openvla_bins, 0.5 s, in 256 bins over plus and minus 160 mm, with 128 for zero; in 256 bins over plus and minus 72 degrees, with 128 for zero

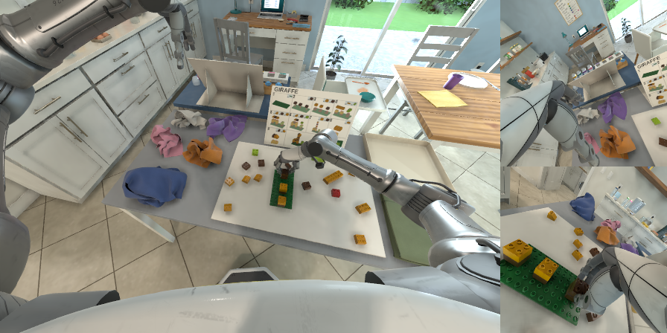R 163 21 811, 0 59 80, -98 -17 12, 26, tips 15 30 134, 26 72 135, 7 72 135, -11 47 60. L -180 -317 493, 0 59 80, 6 80 -59, 104, tips 9 10 133, 25 -112 135, 6 -113 135, -11 -113 131. Base. Camera 724, 0 -59 -80

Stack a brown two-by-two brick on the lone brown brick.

128 130 130 128 128 128 29 127 107 136 130 139 131 128 138 131 128 128 128 128 128 128 128 128 128 255 128 128 128 128 128 128 128 128 128 128 128 128 128 128 128
